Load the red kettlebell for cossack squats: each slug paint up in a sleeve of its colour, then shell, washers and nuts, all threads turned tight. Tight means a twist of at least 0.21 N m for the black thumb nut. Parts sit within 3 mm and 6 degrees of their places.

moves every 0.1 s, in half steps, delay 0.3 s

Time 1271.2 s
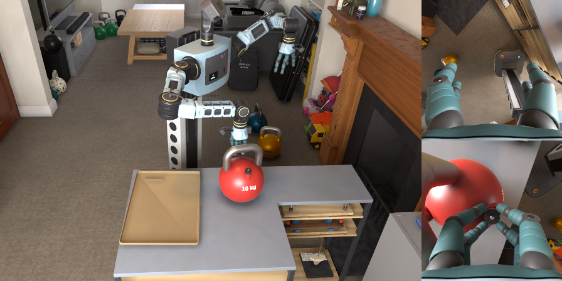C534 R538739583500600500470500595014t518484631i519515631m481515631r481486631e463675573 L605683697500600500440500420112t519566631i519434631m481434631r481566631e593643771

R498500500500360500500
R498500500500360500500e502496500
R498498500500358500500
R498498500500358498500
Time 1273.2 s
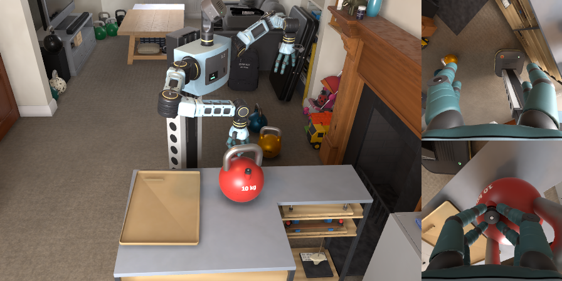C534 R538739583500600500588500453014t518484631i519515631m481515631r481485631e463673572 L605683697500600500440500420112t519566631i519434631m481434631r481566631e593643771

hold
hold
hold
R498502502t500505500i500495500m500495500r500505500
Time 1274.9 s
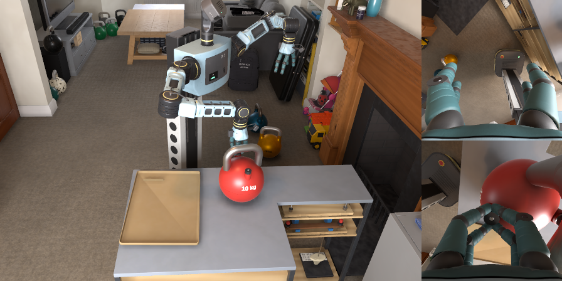C534 R538739583500600500524500403000t519494630i519505630m481506631r481495630e463673572 L605683697500600500440500420112t519566631i519434631m481434631r481566631e593643771

R498498500500642500500e502500500
R498498500500642500500
R498498500500642500500
R498498500500642500500
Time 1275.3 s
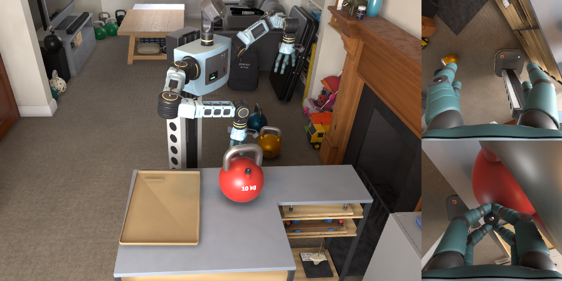C534 R538739583500600500448500414000t519494630i519505630m481506631r481495630e462674573 L605683697500600500440500420112t519566631i519434631m481434631r481566631e593643771

R498498500500642500500e502500500
R498498500500642500500
R498498500500642500500
R498498500500642500500
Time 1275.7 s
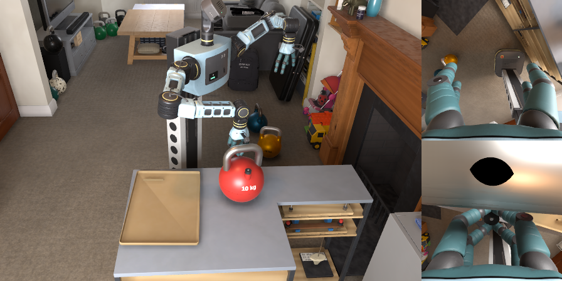C534 R538739583500600500403500476000t519494630i519505630m481506631r481495630e463675573 L605683697500600500440500420112t519566631i519434631m481434631r481566631e593643771

R498498500500642500500
R498498500500642500500e502498500
R498496500500642500500
R498496500500642500500
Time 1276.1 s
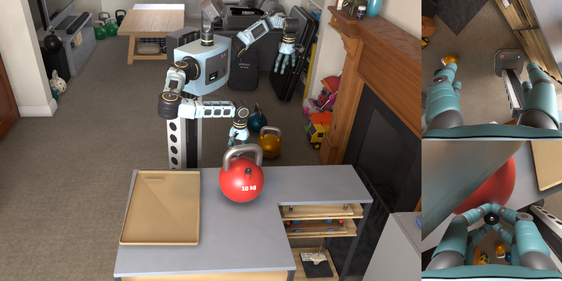C534 R538739583500600500414500551000t519494630i519505630m481506631r481495630e462675573 L605683697500600500440500420112t519566631i519434631m481434631r481566631e593643771

R498498500500642500500
R498498500500642500500
R498496500500642500500
R498496500500642500500
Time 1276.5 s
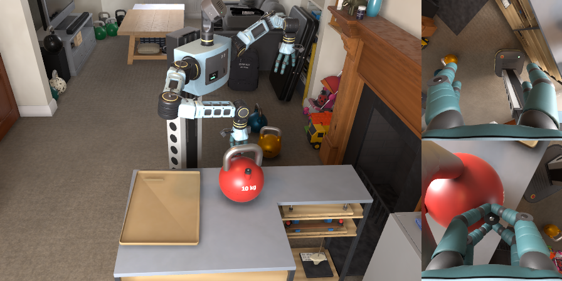C534 R538739583500600500476500597000t519494630i519505630m481507631r481495630e462675573 L605683697500600500440500420112t519566631i519434631m481434631r481566631e593643771

R498496500500642500500e502498500
R498498500500634500500
R498498500500598500500
R498496500500556500500
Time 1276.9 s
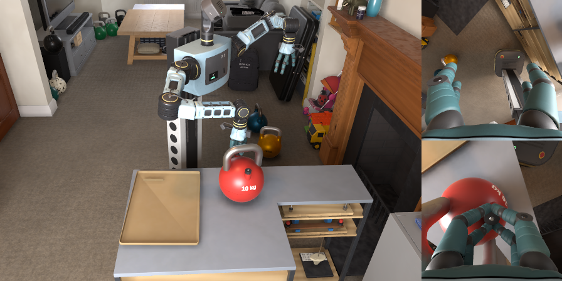C534 R538739583500600500551500586000t519494630i519505630m481507631r481495630e462676573 L605683697500600500440500420112t519566631i519434631m481434631r481566631e593643771

hold
Rt500507497i500491496m500490495r500510495
hold
hold
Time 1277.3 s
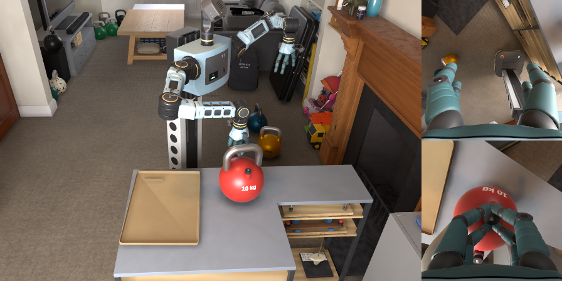C534 R538739583500600500587500549000t519494630i519505630m481507631r481495630e463676573 L605683697500600500440500420112t519566631i519434631m481434631r481566631e593643772

R498496500500484498500t500503499i500496498m500495498r500503498
R498494500500462500500t500499500i500501500m500501500r500498500
R498494500500424500500t500491500i500509500m500508500r500490500
R498496500500390500500i500509500
R498498502500366500500i500509500m500508500
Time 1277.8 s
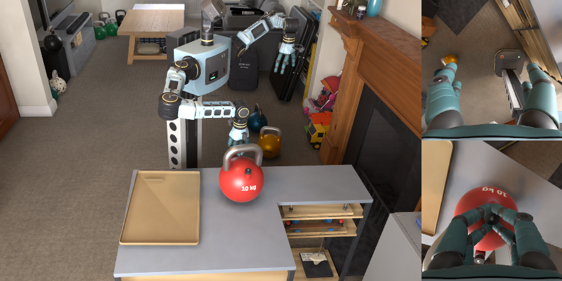C534 R538739583500600500586500551000t519494631i519506630m481507631r481494631e462676573 L605683697500600500440500420112t519566631i519434631m481434631r481566631e593643772

R498500502500356500500i500504500m500504500e504496499
R498500502500352500500m500501500
R498500502500350500500i500499500
R498500502500350500500
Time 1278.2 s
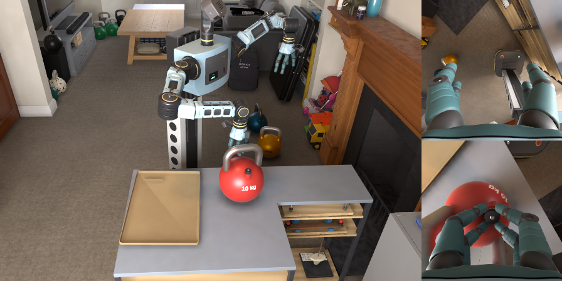C534 R538739583500600500552500585012t519486631i519514631m481514631r481486631e462676573 L605683697500600500440500420112t519566631i519434631m481434631r481566631e593643771

R498498500500350500500
R498498500500350500500e504494499
R498498500500350500500
R498500502500348500500
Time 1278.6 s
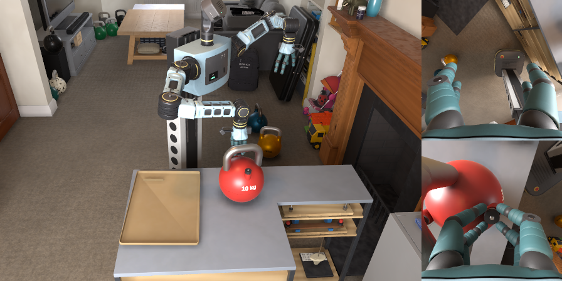C534 R538739583500600500473500596014t519485631i519515631m481515631r481485631e463675573 L605683697500600500440500420112t519566631i519434631m481434631r481566631e593643771

R498500502500348500500
R498500500500350500500
R498498500500350498500
R498498500500350498500e502492500
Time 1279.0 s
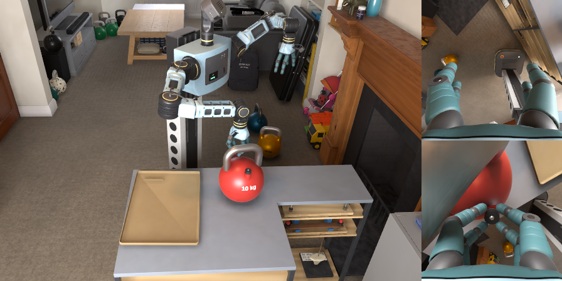C534 R538739583500600500411500545014t519485631i519515631m481515631r481485631e463675573 L605683697500600500440500420112t519566631i519434631m481434631r481566631e593643771

R498498500500350500500
R498500500500350500500
R498498500500350500500
R498500502500350500500
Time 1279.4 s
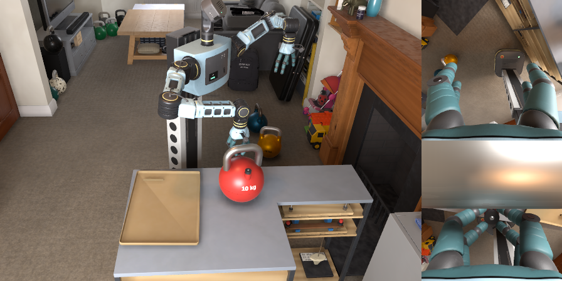C534 R538739583500600500411500454014t519485631i519515631m481515631r481485631e463674573 L605683697500600500440500420112t519566631i519434631m481434631r481566631e593643771

R498498502500350500500
R498500502500348500500
R498498500500348500500e504492499
R498500500500350500500
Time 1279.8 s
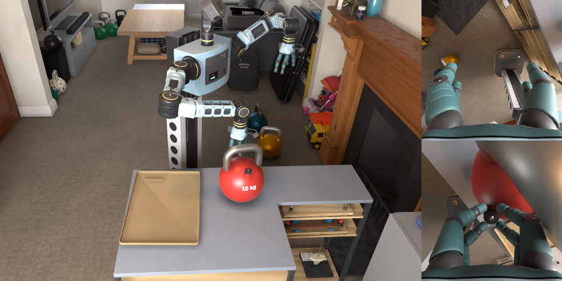C534 R538739583500600500464500407014t519485631i519515631m481515631r481485631e463674573 L605683697500600500440500420112t519566631i519434631m481434631r481566631e593643771

R498498500500350500500
R498498500500350500500
R498498500500356500500
R498500500500396500500
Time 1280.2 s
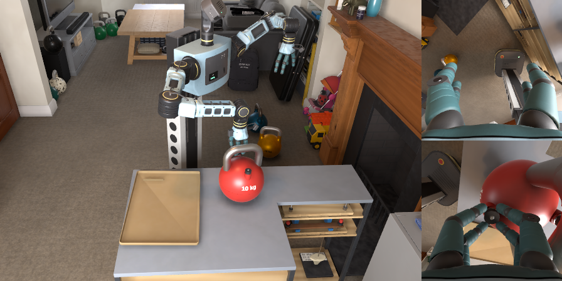C534 R538739583500600500554500416014t519485631i519515631m481515631r481485631e463673572 L605683697500600500440500420112t519566631i519434631m481434631r481566631e593643771

R498500500500440500500
hold
hold
hold
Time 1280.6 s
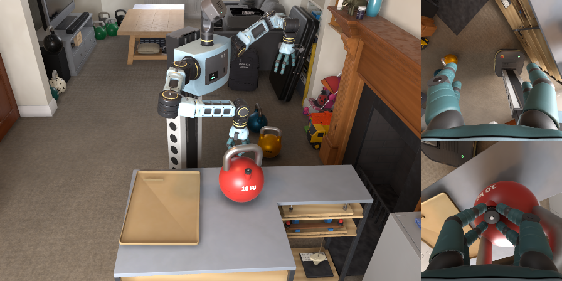C534 R538739583500600500596500472014t519485631i519515631m481515631r481485631e463673573 L605683697500600500440500420112t519566631i519434631m481434631r481566631e593643771

hold
R500502502t500504500i500496500m500496500r500504500
R500504502500504500500
R500504502500516500500m500496500
R498502502500538500500t500504500i500496500m500496500r500504500
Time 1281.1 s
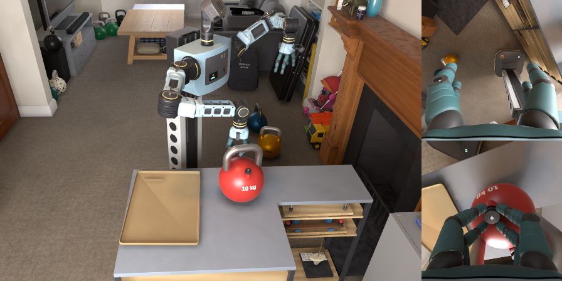C534 R538739583500600500597500478014t519485631i519515631m481515631r481485631e463673573 L605683697500600500440500420112t519566631i519434631m481434631r481566631e593643771

R498500500500574500500t500504500i500496500m500496500
R498498500500610500500i500496500m500496500r500504500e502498500
R498498500500634500500t500504500i500496500m500495500r500504500
R498498502500646500500t499499500i500501500m500501500
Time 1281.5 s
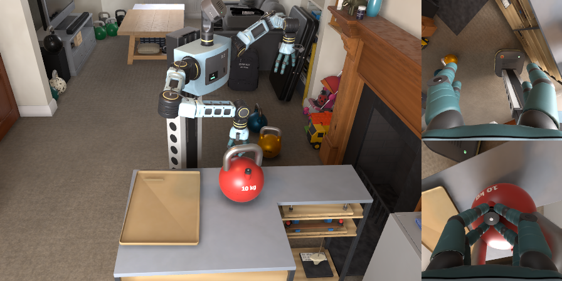C534 R538740583500600500594500466004t519490631i519511631m481510631r481489631e463674573 L605683697500600500440500420112t519566631i519434631m481434631r481566631e593643771

R498498502500650498500m500501500r500504500
R498500502500650498500t500503499i500496499m500495498r500503499
R498500500500650498500t500508497i500489496m500487495r500508496e500500500
R500500500500650500500t500512495i500484493m500482492r500513493
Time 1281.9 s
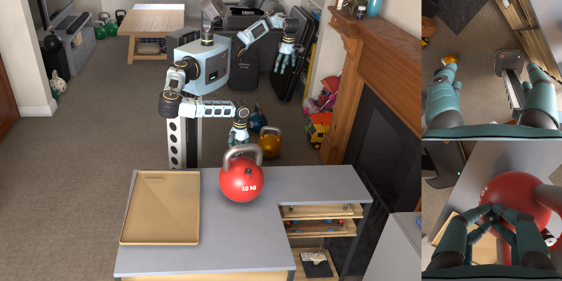C534 R538739583500600500558500418001t519491631i519508631m481509632r481492631e463674572 L605683697500600500440500420112t519566631i519434631m481434631r481566631e593643771

R500498500500650500500i500485493r500513493
R498498502500650500500i500486493m500484492
R498498502500652500500t500509496
R500498502500652500500
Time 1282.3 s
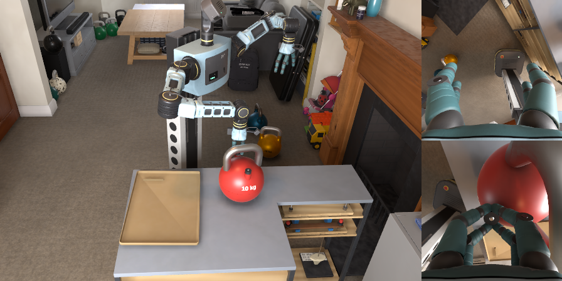C534 R538740583500600500469500405000t519493630i519505630m481506631r481495630e463674573 L605683697500600500440500420112t519566631i519434631m481434631r481566631e593643771

R500498502500652500500e502498500
R500498500500650500500
R500498500500650500500
R500498500500650500500
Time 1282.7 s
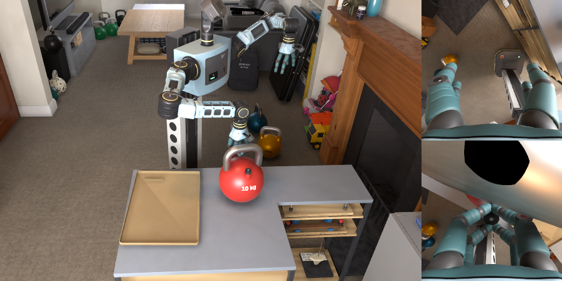C534 R538740583500600500413500450000t519494630i519505630m481504630r481497629e463675573 L605683697500600500440500420112t519566631i519434631m481434631r481566631e593643771

R500498500500650500500
R500498500500650500500
R500498500498652500500e504500499
R498498500498652500500
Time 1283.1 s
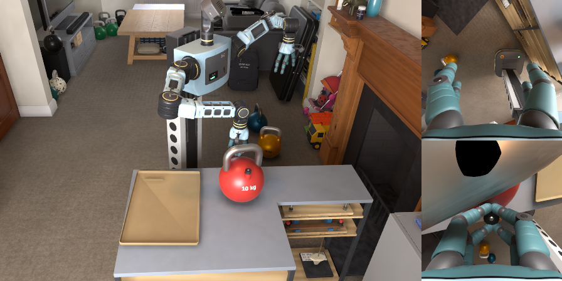C534 R538740583500600500405500530000t519494630i519505630m481504630r481497629e463675573 L605683697500600500440500420112t519566631i519434631m481434631r481566631e593643771

R498496500500652500500
R498496500500650500500
R498496500500650500500
R498498500500650500500
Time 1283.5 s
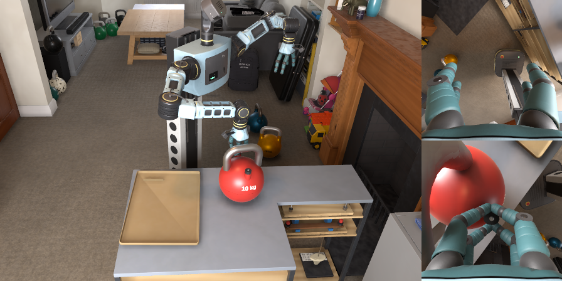C534 R538740583500600500458500591000t519494630i519505630m481504630r481497629e463675573 L605683697500600500440500420112t519566631i519434631m481434631r481566631e593643771

R498498500500650500500e502498500
R498496500500644498500
R498496500500606498500
hold
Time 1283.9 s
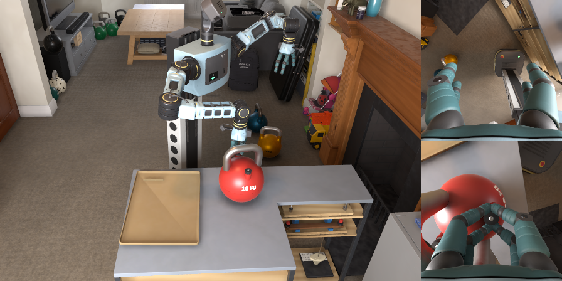C534 R538740583500600500539500592000t519494630i519505630m481504630r481497629e463676573 L605683697500600500440500420112t519566631i519434631m481434631r481566631e593643771

R498496500500524500500
hold
hold
Rt499506498i500491496m500491496r500506497
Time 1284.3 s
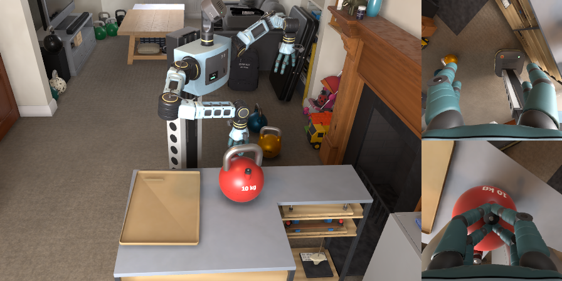C534 R538740583500600500587500550000t519494630i519505630m481504630r481497629e463676573 L605683697500600500440500420112t519566631i519434631m481434631r481566631e593643772

R498496500500490500500t499505498i500493496m500493496r500505497
R498494500500476500500t500500499i500499499m500500499r500498500
R498494500500446500500t500494500i500507500m500508500r500491501
R498494502500410500500t500492501i500509501m500511501r500488502
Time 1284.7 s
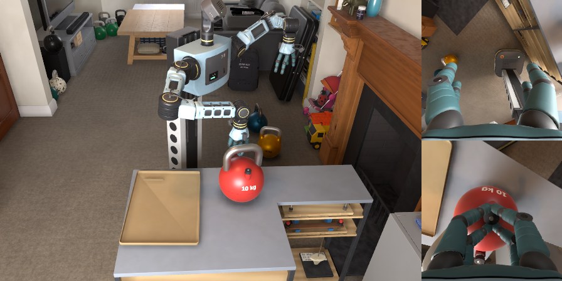C534 R538740583500600500588500548000t519493630i519505630m481504630r481497629e463676573 L605683697500600500440500420112t519566631i519434631m481434631r481566631e593643772

R498496502500380500500t499491501i500509500m500512501r500488502
R498498502500364500500m500507501r500493501
R498500500500358500500t500498500i500502500m500503500r500498500
R498500500500356500500e504494499
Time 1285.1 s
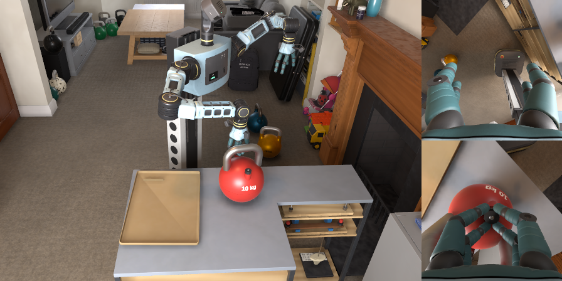C534 R538739583500600500561500579010t519486631i519513631m481513631r481487631e463676573 L605683697500600500440500420112t519566631i519434631m481434631r481566631e593643771

R498500500500354500500t500501500m500499500
R498498502500354500500t500501500
R498500502500354500500
R498498502500356500500
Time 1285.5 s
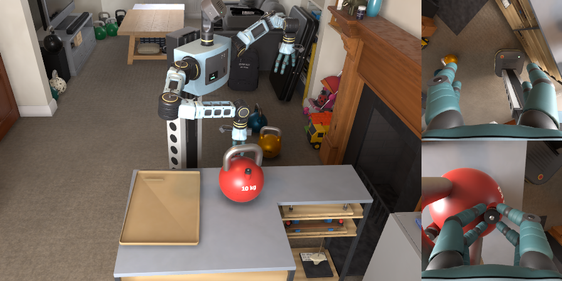C534 R538739583500600500487500599015t519484631i519515631m481516631r481485631e463675573 L605683697500600500440500420112t519566631i519434631m481434631r481566631e593643771

R498500500500356500500
R498500500500356500500e504494499
R498500500500354498500
R498498500500354498500
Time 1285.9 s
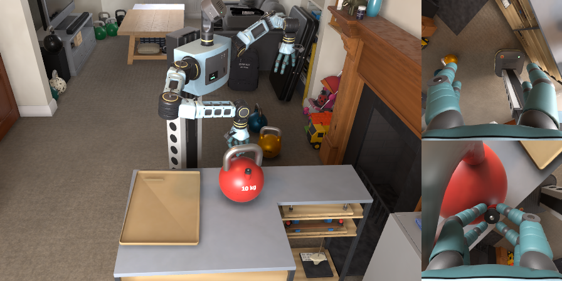C534 R538739583500600500426500567014t519485631i519515631m481515631r481485631e463675573 L605683697500600500440500420112t519566631i519434631m481434631r481566631e593643771

R496498503500354500500
R498498502500356500500
R498498502500356500500
R498500500500356500500e504492499
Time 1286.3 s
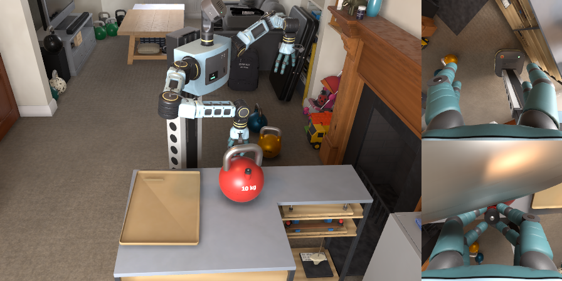C534 R538739583500600500400500493014t519485631i519515631m481515631r481485631e463675573 L605683697500600500440500420112t519566631i519434631m481434631r481566631e593643771

R498500500500354500500
R498500500500354500500
R498498500500356500500
R498498500500356500500
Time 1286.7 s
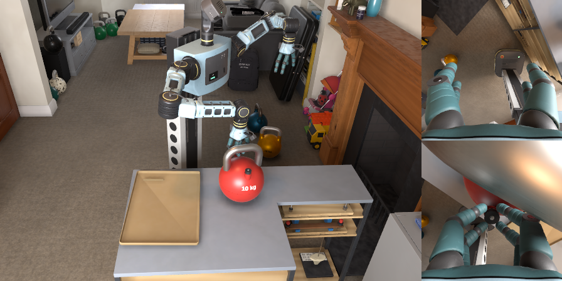C534 R538739583500600500443500418014t519485631i519515631m481515631r481485631e463674573 L605683697500600500440500420112t519566631i519434631m481434631r481566631e593643771

R498498500500356500500
R498500500500354500500
R498500502500354500500
R498500502500354500500e504494499
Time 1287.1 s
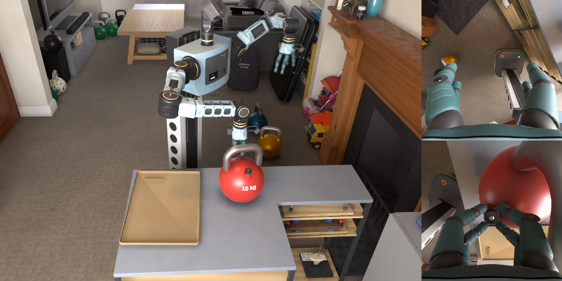C534 R538739583500600500520500402014t519485631i519515631m481515631r481485631e463674573 L605683697500600500440500420112t519566631i519434631m481434631r481566631e593643771

R498498502500356500500
R500498500500356500500
R498498500500380500500
R498500500500422500500
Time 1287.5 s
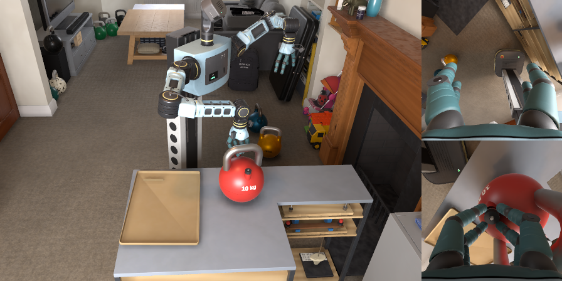C534 R538739583500600500584500446014t519485631i519515631m481515631r481485631e463673572 L605683697500600500440500420112t519566631i519434631m481434631r481566631e593643771

R498500500500462500500
hold
hold
hold
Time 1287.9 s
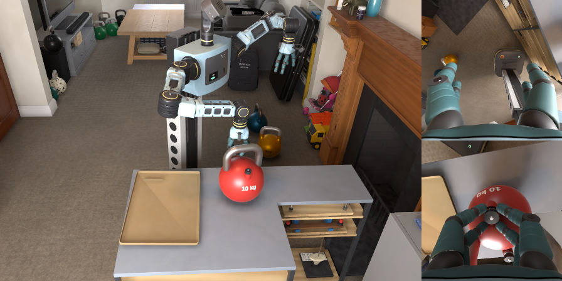C534 R538739583500600500600500494014t519485631i519515631m481515631r481485631e463673572 L605683697500600500440500420112t519566631i519434631m481434631r481566631e593643771

Rt500505500i500496500m500496500r500504500
R498500502500502500500
R498500502500516500500t500505500i500495500m500496500
R498500500500536500500t500505500i500495500m500496500r500504500
R498500500500574500500t500505500i500495500m500496500r500504500
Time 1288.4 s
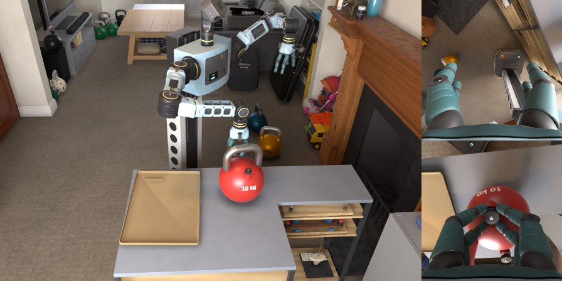C534 R538739583500600500600500498011t519487631i519514631m481513631r481486631e463673572 L605683697500600500440500420112t519566631i519434631m481434631r481566631e593643771

R498500500500606500500t500505500i500495500m500496500r500504500
R498500500500630500500t500504500i500495500m500495500r500504500e502498500
R498500500500640500500t500501499m500501500r500504500
R500500500500644500500t500503499i500498499m500498499r500501500
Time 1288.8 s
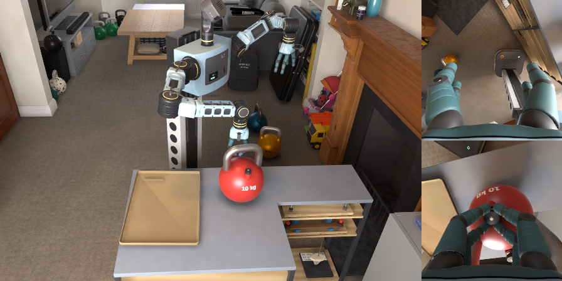C534 R538739583500600500598500481001t519492631i519509631m481510631r481490631e463673572 L605683697500600500440500420112t519566631i519434631m481434631r481566631e593643771

R498500500500644500500t500512494i500484492m500484492r500514493
R498500500500644500500t500522487i500472481m500470481r500527482
R498498500500644498500t500527482i500464472m500464472r500535473
R498498500500646498500m500465473e500498500
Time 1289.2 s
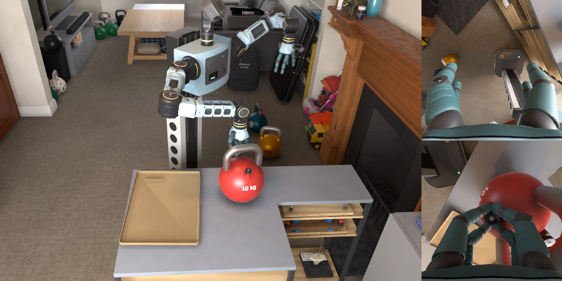C534 R538739583500600500560500420000t519492632i519507632m481509631r481493631e463673572 L605683697500600500440500420112t519566631i519434631m481434631r481566631e593643771

R498496502500646498500t499523484m500468475r500530476
R500496502500646500500
R500498502500644500500
R500498502500644500500
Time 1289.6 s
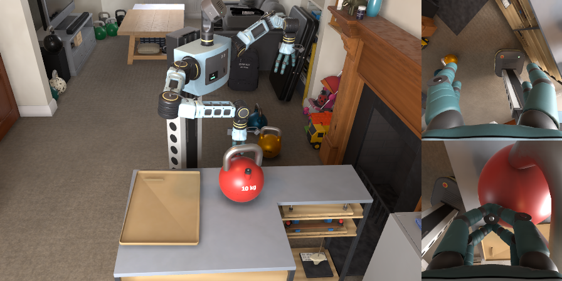C534 R538740583500600500475500403000t520496630i519503630m481503629r481497629e463674573 L605683697500600500440500420112t519566631i519434631m481434631r481566631e593643771

R500496500500644500500
R500496500500646500500t499523485
R500496500500646500500m500467474e502498500
R498496500500646500500
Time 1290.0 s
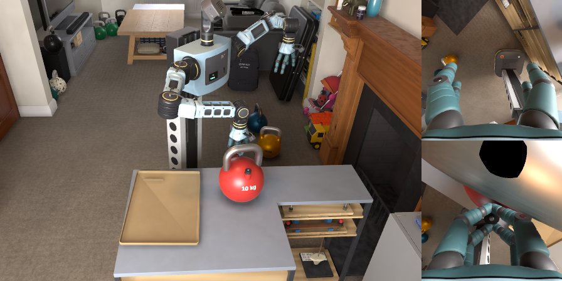C534 R538740583500600500418500442000t520497629i519503630m481504630r481498628e463675573 L605683697500600500440500420112t519566631i519434631m481434631r481566631e593643771

R498496500500644500500
R498498500500644500500r500529477
R498496500500644500500
R498496500500646500500
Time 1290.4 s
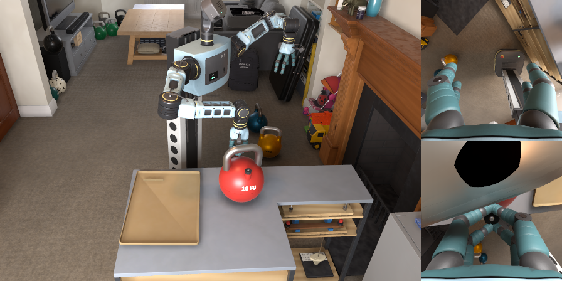C534 R538740583500600500404500528000t520496629i519504630m481505630r481498628e463675573 L605683697500600500440500420112t519566631i519434631m481434631r481566631e593643771

R498496500500646500500e502500500
R498498500500646500500
R498496502500642500500m500466473
R498496502500630500500
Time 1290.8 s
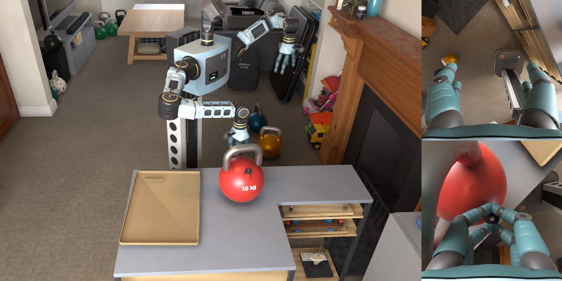C534 R538740583500600500445500583000t520497629i519504630m481505630r481499628e462676573 L605683697500600500440500420112t519566631i519434631m481434631r481566631e593643772

R498498502500614500500t499521487i500469476m500468475r500526481
R498498502500602500500t499517491i500475483m500473482r500519488
R498498502500592500500
R498498500500568500500t499519488i500471479m500468478r500522485
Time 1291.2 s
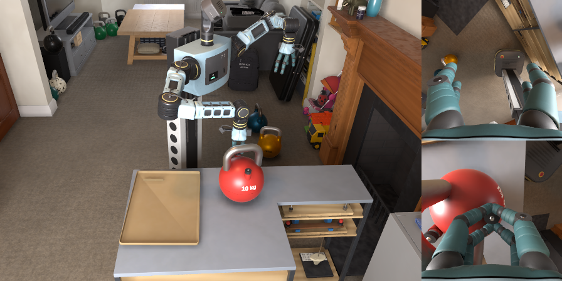C534 R538740583500600500528500596000t520496629i519504630m481507631r481499627e462676573 L605683697500600500440500420112t519566631i519434631m481434631r481566631e593643771

Rt499522486i500468476m500465475r500525482
Rt499524484i500465472m500462471r500527479
hold
hold
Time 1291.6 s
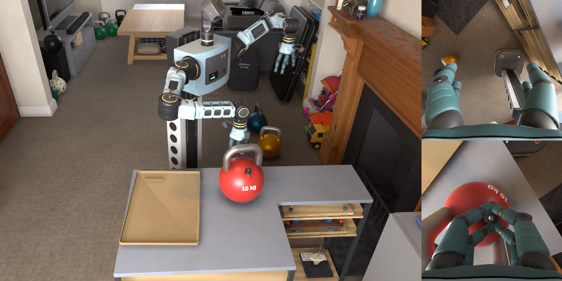C534 R538739583500600500568500573000t520496630i519505631m481508632r481500627e462677573 L605683697500600500440500420112t519566631i519434631m481434631r481566631e593643771

hold
R498498500t499521487i500468476m500465475r500523483
R498496500500498500500t499509494i500483488m500480487r500509494
R498496500500484500500t499494500i500502498m500499497r500491503e506490499
R498498500500466500500t499489501i500509500m500506499r500484504
R498498500500436500500t499490502i500509501r500485505
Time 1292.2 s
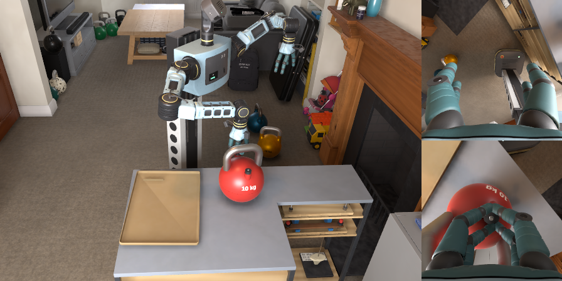C534 R538739583500600500570500571000t520496630i519506631m481509632r481501626e462677573 L605683697500600500440500420112t519566631i519434631m481434631r481566631e593643771

R496500499500412500500t499492502r500486504
R496500499500394500500r500490503
R498500500500386500500r500496501
R498498502500384500500r500499500
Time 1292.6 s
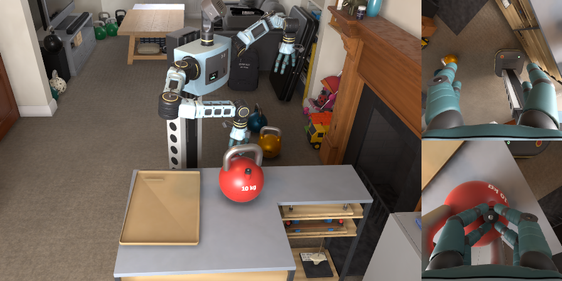C534 R538739583500600500554500584010t519487631i519513631m481513631r481489630e463675573 L605683698500600500440500420112t519566631i519434631m481434631r481566631e593643771

R498498502500384500500r500501500
R498498502500384500500
R498500500500388500500r500501500
R498502500500418500500t500501500
